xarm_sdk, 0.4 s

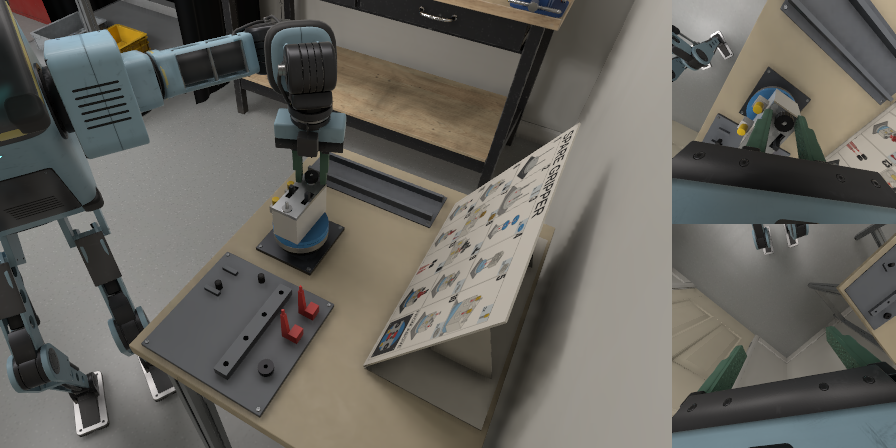R 429 -55 1186, 0 0 -100, 0 100 0, 110. L 328 531 986, 0 0 -100, 55 83 0, 32. Base. Camera 904 254 1554, -59 34 -74, 47 88 3
right.set_servo_cartesian([428.6, -54.5, 1186.0, 179.9, 0.0, 179.9])
right.set_gripper_position(850)
left.set_servo_cartesian([327.6, 531.0, 986.1, 179.9, 0.1, 146.3])
left.set_gripper_position(246)
base.move(0.0, 0.0, 0.0)

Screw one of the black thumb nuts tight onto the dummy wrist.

right.set_servo_cartesian([428.6, -54.5, 1186.1, 179.9, 0.0, 179.9])
left.set_servo_cartesian([327.6, 531.0, 985.9, 180.0, 0.1, 118.6])
left.set_gripper_position(107)
